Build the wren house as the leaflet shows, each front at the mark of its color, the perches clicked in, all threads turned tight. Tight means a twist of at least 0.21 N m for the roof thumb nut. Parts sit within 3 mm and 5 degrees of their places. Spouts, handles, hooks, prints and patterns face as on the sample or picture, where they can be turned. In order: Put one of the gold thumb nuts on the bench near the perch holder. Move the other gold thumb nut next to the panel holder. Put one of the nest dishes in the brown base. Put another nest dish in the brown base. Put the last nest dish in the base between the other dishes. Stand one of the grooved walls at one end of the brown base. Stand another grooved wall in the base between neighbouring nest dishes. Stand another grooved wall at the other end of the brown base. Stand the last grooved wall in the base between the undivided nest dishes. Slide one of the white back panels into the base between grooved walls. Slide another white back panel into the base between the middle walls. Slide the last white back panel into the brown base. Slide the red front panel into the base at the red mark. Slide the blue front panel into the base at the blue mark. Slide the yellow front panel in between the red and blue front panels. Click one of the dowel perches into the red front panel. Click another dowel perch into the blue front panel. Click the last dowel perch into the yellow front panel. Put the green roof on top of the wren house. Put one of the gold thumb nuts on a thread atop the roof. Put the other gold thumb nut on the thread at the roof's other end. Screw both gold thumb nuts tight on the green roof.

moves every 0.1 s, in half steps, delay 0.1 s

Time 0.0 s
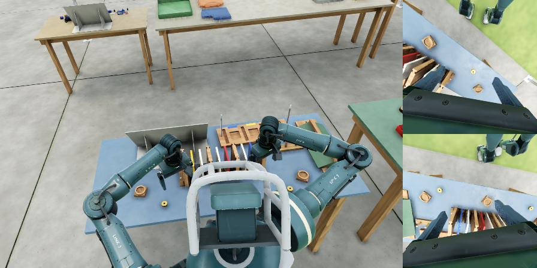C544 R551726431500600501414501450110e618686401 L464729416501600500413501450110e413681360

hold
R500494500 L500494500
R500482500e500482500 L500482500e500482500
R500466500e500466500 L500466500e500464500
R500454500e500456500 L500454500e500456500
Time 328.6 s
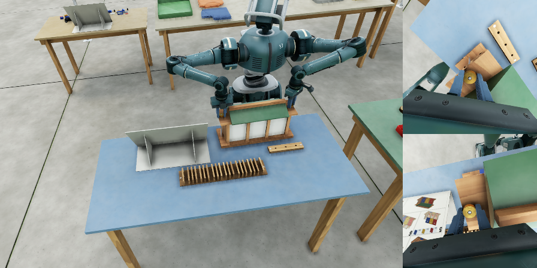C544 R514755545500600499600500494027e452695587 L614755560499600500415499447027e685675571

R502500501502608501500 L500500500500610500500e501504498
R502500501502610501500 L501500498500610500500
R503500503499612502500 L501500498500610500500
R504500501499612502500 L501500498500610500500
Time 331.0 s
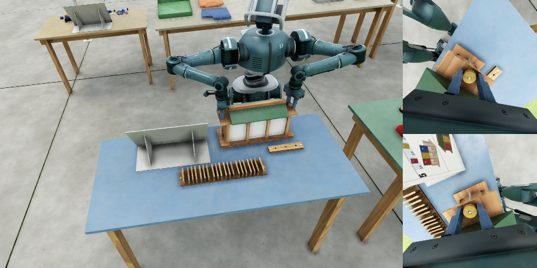C544 R514755545500600499510501600036e452695588 L614755560500600500549500413036e687684570

R500500500500492500500 L500500500500492500500
R500500500500452500500 L500500500500454500500e497492500
R500500500500412500500 L500500500500414500500
R500500500500394500500 L500500500500394500500
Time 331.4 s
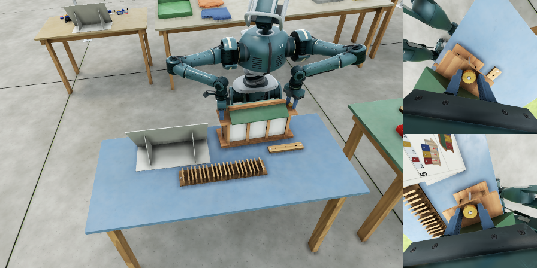C544 R514755545501600499486501599036e452696588 L614755560500600500568500426036e687683570

R500500500502390501500 L500500500500390500500e496494499
R500500500502390501500 L500500500500390500500
R500500500501392498500e502492501 L500498500499390502500
R500500500501392498500 L499500502500390500500
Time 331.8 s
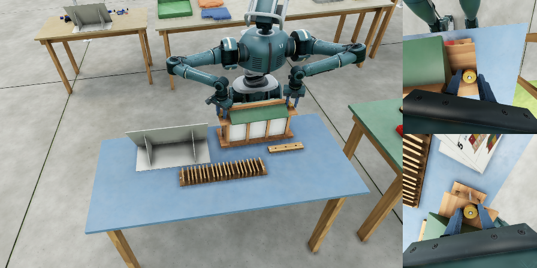C544 R514756545500600500418500557036e452695587 L614755560501600500600499500036e687682570

R500498500500388500500 L500500500500390500500e497492500
R500500500500390500500 L500500500500392500500
R500500500500390500500 L502500501500390500500
R500500500501390498500 L500500500500388500500e497490500
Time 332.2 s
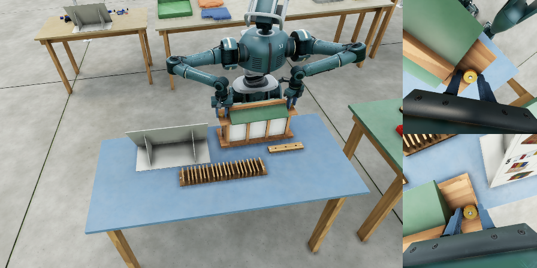C544 R514755545500600501402500478036e453695587 L614755560501600500568499573036e686681570

R500500500501388498500 L500500500500388500500
R500500500500390500500 L499498502499390502500
R500500500500390500500 L499500502500390500500
R500500500501390498500 L500500500500392500500e499490502
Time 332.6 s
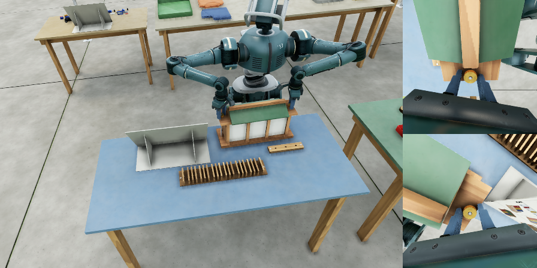C544 R514755545499600501451500413036e453695587 L614755560500600501491499600036e686680570

R500500500501390498500e500492503 L500500500500390500500
R500500500500392500500 L500500500500390500500
R500498500500390500500 L500500500500390500500
R500500500501390498500 L500500500500390500500e499490502
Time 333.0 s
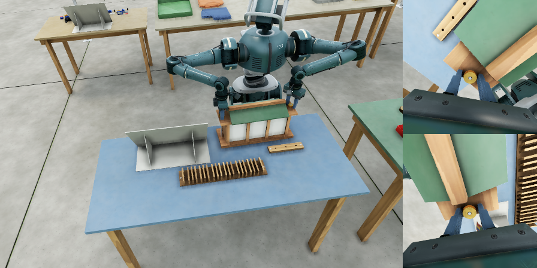C544 R514755545499600500531500405036e453695587 L614755560499600501420499560036e686678570

R500500500501390498500 L500500500500390500500
R500500500500388500500 L500500500500390500500
R500500500500390500500 L500500500500392500500e496488502
R500500500500390500500 L500498500500390500500
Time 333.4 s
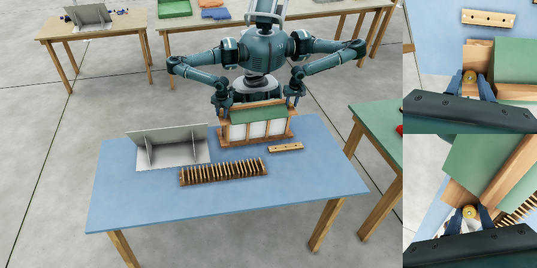C544 R514755545499600500591500460036e452695587 L614755560499600500402499482036e685676571

R500500500500390500500 L500498500500390500500
R500500500502392501500 L500500500500390500500e494490500
R500500500502398501500 L500502500500396500500
R500500500501436498500 L500500500500436500500
